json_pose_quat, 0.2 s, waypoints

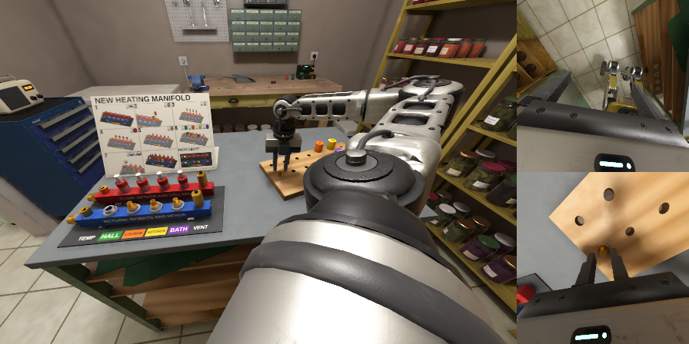R 243 -548 60, 0 0 -100, -88 -47 0, 26. L 305 264 318, 0 0 -100, 0 -100 0, 110. Base. Head -62 38. Camera 80 -76 427, 37 -69 -62, -88 -47 0
{"right": {"position": [0.243, -0.548, 0.060], "rotation": [0.001, -0.857, 0.516, 0.001], "gripper": 0.026}, "left": {"position": [0.305, 0.264, 0.318], "rotation": [0.000, 1.000, 0.000, 0.000], "gripper": 0.110}, "base": [0.000, 0.000, 0.000], "head": [-1.081, 0.669]}

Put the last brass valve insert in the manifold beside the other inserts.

{"right": {"position": [0.243, -0.548, 0.040], "rotation": [-0.001, -0.856, 0.517, 0.000]}}
